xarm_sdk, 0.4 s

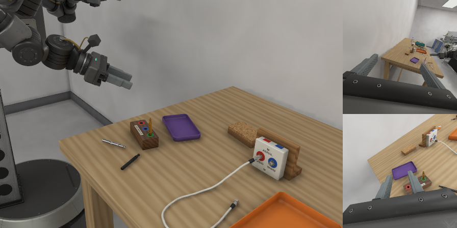R 300 -603 177, 86 -26 -44, -33 -94 -10, 42. L 447 23 318, 42 -91 -7, -91 -42 -3, 110. Camera -9 -1475 529, 42 79 -45, 89 -45 3
right.set_servo_cartesian([300.0, -603.2, 177.3, -167.0, -63.4, -31.2])
right.set_gripper_position(322)
left.set_servo_cartesian([447.2, 23.4, 317.9, -154.9, -85.6, -90.3])
left.set_gripper_position(850)

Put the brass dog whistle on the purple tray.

right.set_servo_cartesian([288.3, -656.0, 115.4, -179.2, -59.5, -32.5])
left.set_servo_cartesian([447.3, 23.1, 318.0, -154.2, -85.6, -91.0])
